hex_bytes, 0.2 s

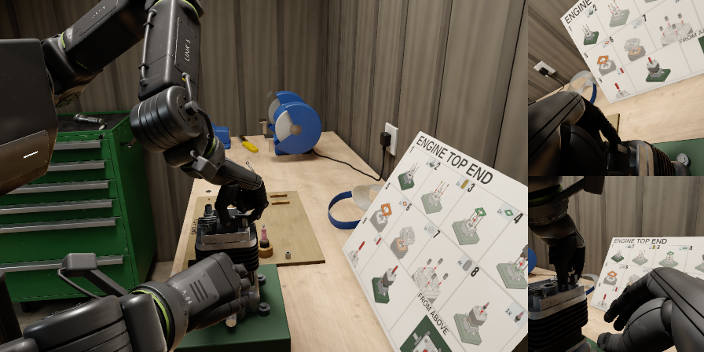R -74 287 399, -4 63 78, 87 -36 34, 11, tips 13 27 105, 18 51 105, 3 51 105, -10 52 102, -23 53 92. L -39 275 522, 0 100 0, -81 0 -59, 3, tips 15 -25 91, 16 -47 92, 6 -36 62, -8 -34 56, -18 -33 50. Base. Camera 462, -1 35 94, 100 4 0

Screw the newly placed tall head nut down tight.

800800800800800800DD88008008008008008008008008008008008008008008008097F48097ED7F0BB3FFF7FB7C57F67FA7F67EC800800800800800800800800800800800800
